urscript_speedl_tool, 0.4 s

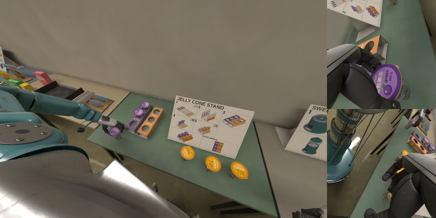R 422 442 -20, 13 99 -6, -89 14 43, 42, tips 15 8 118, 15 86 118, 6 44 74. L -306 589 383, 0 100 0, -98 0 -17, 65, tips 15 -7 124, 21 -88 125, 4 -86 125. Base. Head 33 45. Camera 675, 0 71 70, 100 0 0

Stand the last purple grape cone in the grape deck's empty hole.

speedl(in_tool([0.000, 0.000, 0.000, 0.00, 0.00, 0.00]), a=5) # right
rq_move(144) # right
set_thumb([0.000, 0.000, 0.000]) # right
set_index([0.000, 0.000, 0.000]) # right
set_middle([0.000, 0.000, 0.000]) # right
speedl(in_tool([-0.009, -0.011, -0.176, 0.00, 0.00, 0.00]), a=5) # left
rq_move(122) # left
set_thumb([0.000, 0.000, 0.000]) # left
set_index([0.000, 0.000, 0.000]) # left
set_middle([0.000, 0.000, 0.000]) # left
set_base([0.000, 0.000, 0.000])
set_head([0.00, 0.00])
